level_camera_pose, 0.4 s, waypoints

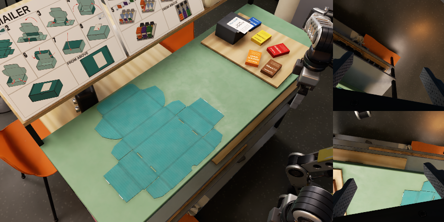R 419 701 584, 0 100 0, -42 0 -91, 110. L 259 716 155, 0 100 0, -42 0 -91, 110. Base. Camera 925, 0 81 59, 100 0 0
R605675396500600500458500409110 L565679289500600500458500409110 B500500500

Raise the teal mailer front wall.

R604676396500600500458500409110 L564679289500600500458500409110 B579500500
